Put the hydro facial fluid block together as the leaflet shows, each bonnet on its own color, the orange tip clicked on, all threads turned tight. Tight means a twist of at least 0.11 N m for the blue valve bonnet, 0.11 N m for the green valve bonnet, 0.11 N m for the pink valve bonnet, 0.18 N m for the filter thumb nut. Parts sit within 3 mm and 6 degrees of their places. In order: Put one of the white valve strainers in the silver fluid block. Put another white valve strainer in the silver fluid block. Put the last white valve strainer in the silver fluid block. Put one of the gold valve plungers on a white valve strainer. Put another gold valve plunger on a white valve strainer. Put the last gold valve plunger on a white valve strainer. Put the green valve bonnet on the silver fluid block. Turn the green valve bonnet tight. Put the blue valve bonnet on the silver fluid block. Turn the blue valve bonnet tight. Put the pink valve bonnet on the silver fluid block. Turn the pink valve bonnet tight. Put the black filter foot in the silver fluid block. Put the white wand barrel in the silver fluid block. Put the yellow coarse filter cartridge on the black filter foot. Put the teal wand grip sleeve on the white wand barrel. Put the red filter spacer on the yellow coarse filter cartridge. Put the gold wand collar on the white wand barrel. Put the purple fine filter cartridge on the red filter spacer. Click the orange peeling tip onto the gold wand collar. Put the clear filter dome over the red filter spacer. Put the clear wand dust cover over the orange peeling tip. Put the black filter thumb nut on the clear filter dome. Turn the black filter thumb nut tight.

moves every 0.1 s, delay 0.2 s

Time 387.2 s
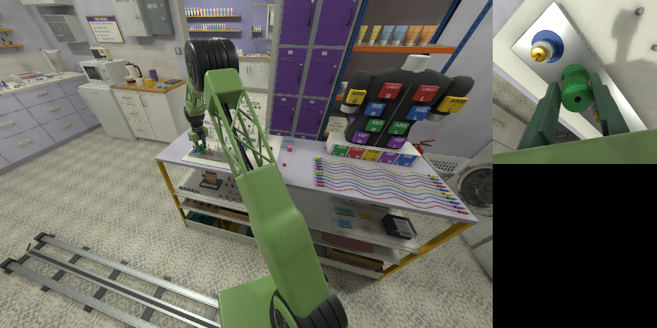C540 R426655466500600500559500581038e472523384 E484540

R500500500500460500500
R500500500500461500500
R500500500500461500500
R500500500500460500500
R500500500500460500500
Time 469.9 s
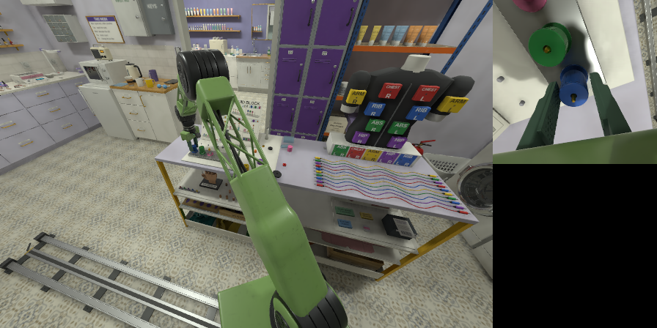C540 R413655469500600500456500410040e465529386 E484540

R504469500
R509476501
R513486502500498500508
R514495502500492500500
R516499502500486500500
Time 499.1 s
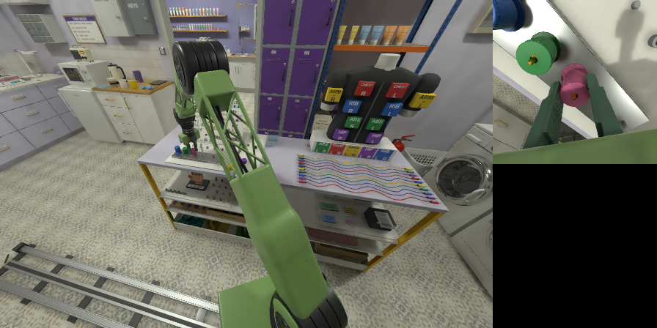C540 R415655460500600500572500570031e466524380 E484540

R500500500500540500500
R500500500500540500500
R500500500500540500500
R500500500500539500500
R500500500500539500500
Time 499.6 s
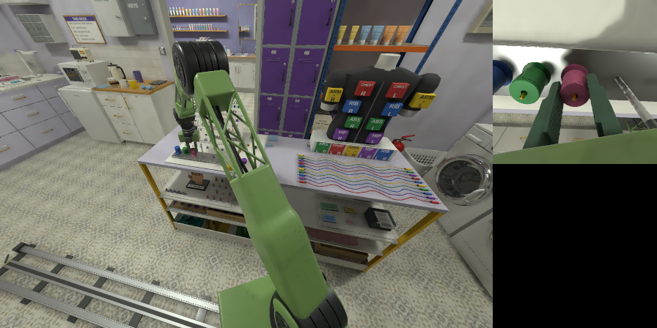C540 R415655460500600500600500500031e465524380 E484540

R500500500500540500500
R500500500500540500500
R500500500500539500500
R500500500500539500500
R500500500500540500500
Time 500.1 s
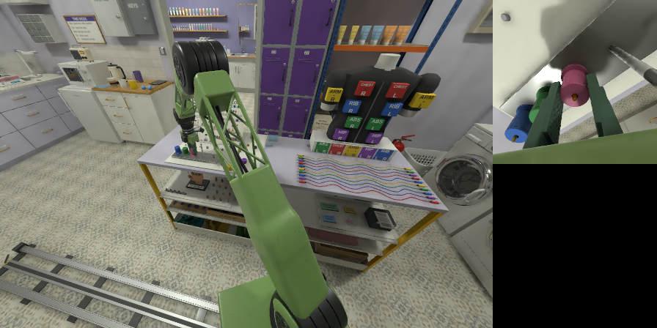C540 R415655460500600500572500431031e465524380 E484540

R500500500500540500500
R500500500500540500500
R500500500500539500500
R500500500500539500500
R500500500500540500500
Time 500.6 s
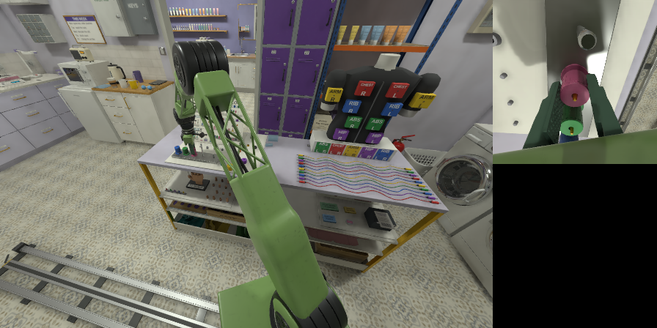C540 R415655460500600500504500400031e465524381 E484540

R500500500501540500500
R500500500501539500500
R500500500500529500500
R500500500500513500500
hold
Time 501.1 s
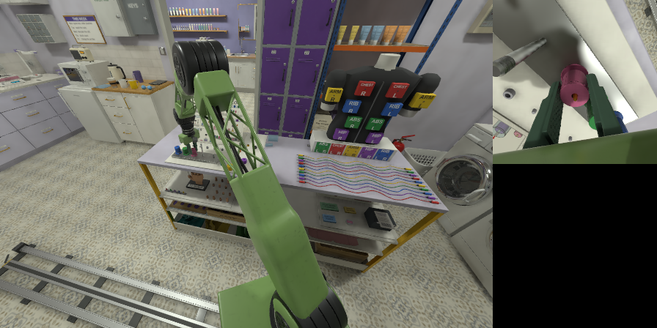C540 R415655460500600500436500423031e465524380 E484540

hold
R500500500500500500510
R500500500500500500507
hold
hold
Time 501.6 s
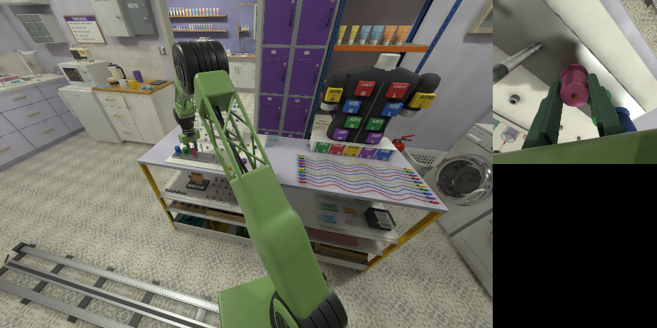C540 R415655460500600500431500428037e465524381 E484540

R500500500500496500500
R500500500500481500500
R500500500500467500500
R500500500500461500500
R500500500500460500500
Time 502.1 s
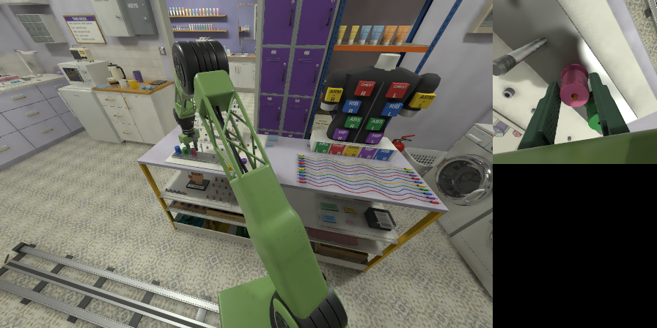C540 R415655460500600500447500415038e465524380 E484540

R500500500500461500500
R500500500500461500500
R500500500500460500500
R500500500500460500500
R500500500500461500500
